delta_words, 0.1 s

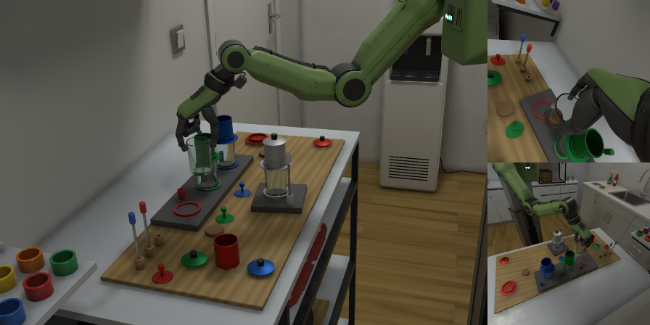R -141 519 1227, 1 100 0, -98 1 -20, 35, tips 15 12 125, 15 80 125, 6 45 64, -10 42 57. Base. Camera 709, -3 42 91, 100 6 0

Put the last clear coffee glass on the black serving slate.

R left 27 down 28 near 19 ccw 2 close 15t501508499i501492499m500500500r500500500 B500500500
